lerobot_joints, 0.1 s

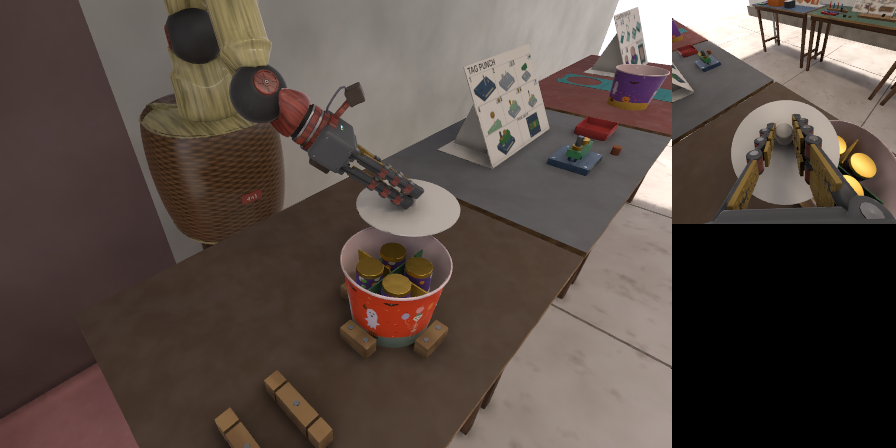R joints 11 2 58 84 85 47 48, 661 81 203, 49 64 -59, 79 -61 -1, 26. Torso joints 243. Camera 1015 -343 528, -64 49 -59, 62 78 -2
{"j1.pos": 11.2, "j2.pos": 1.6, "j3.pos": 57.5, "j4.pos": 84.3, "j5.pos": 85.1, "j6.pos": 46.7, "j7.pos": 47.7, "grip.pos": 19, "t1.pos": 243.0}

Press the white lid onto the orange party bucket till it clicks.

{"j1.pos": 12.7, "j2.pos": 3.6, "j3.pos": 56.4, "j4.pos": 82.5, "j5.pos": 83.5, "j6.pos": 47.4, "j7.pos": 48.6, "grip.pos": 0, "t1.pos": 243.0}
